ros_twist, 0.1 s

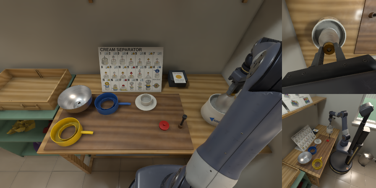R 456 -297 217, 0 0 -100, -26 97 0, 31. Base. Head 0 48. Camera 20 153 680, 67 0 -74, 0 -100 0

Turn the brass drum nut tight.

twist: {linear: {x: -0.002, y: 0.004, z: -0.001}, angular: {x: -0.07, y: 0.05, z: -2.06}}
gripper: {position: 0.000}
cmd_vel: {linear: {x: 0.000, y: 0.000}, angular: {z: 0.00}}
head: {pan: 0.00, tilt: 0.00}
